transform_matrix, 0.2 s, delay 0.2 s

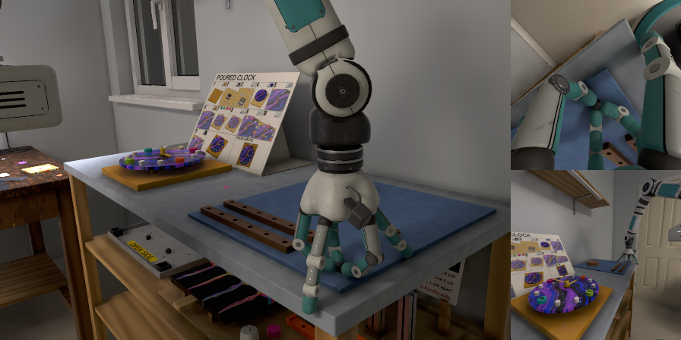R 438 -344 8, 1 0 -100, 0 100 0, 10, tips 0 -12 132, 89 -29 145, 8 11 132, -8 11 132, -105 -34 136. Base. Camera 19 -708 295, 59 77 -24, 79 -61 -4
matrix: -1.000 -0.003 0.011 0.438 -0.003 1.000 -0.004 -0.344 -0.011 -0.004 -1.000 0.008; gripper: 0.010; thumb: 0.000 -0.012 0.132; index: 0.089 -0.029 0.145; middle: 0.008 0.011 0.132; ring: -0.008 0.011 0.132; little: -0.105 -0.034 0.136
base: 0.000 0.000 0.000

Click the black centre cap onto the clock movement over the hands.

matrix: -1.000 -0.004 -0.002 0.442 -0.004 1.000 0.001 -0.304 0.002 0.001 -1.000 0.042; gripper: 0.000; thumb: 0.000 -0.009 0.129; index: 0.090 -0.029 0.145; middle: 0.006 0.008 0.130; ring: -0.006 0.009 0.130; little: -0.101 -0.033 0.140
